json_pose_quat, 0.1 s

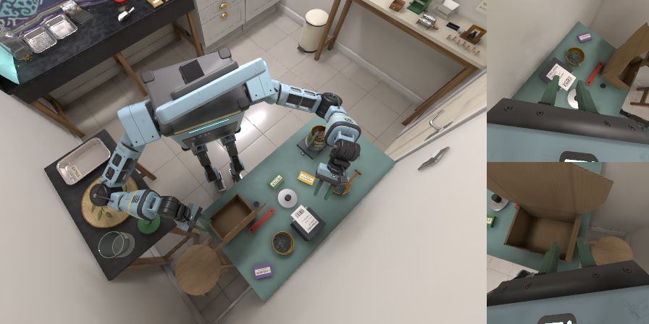R 467 -162 151, 45 46 -77, 71 -70 -1, 34. L 546 324 294, 45 -46 -76, -71 -71 0, 33. Base. Camera 628 -25 1168, -35 12 -93, 36 93 -2
{"right": {"position": [0.467, -0.162, 0.151], "rotation": [0.134, -0.868, -0.360, -0.315], "gripper": 0.034}, "left": {"position": [0.546, 0.324, 0.294], "rotation": [0.133, 0.868, -0.360, 0.316], "gripper": 0.033}, "base": [0.000, 0.000, 0.000]}

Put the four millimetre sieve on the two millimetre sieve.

{"right": {"position": [0.467, -0.163, 0.151]}, "left": {"position": [0.550, 0.316, 0.295], "rotation": [0.132, 0.868, -0.360, 0.315]}}
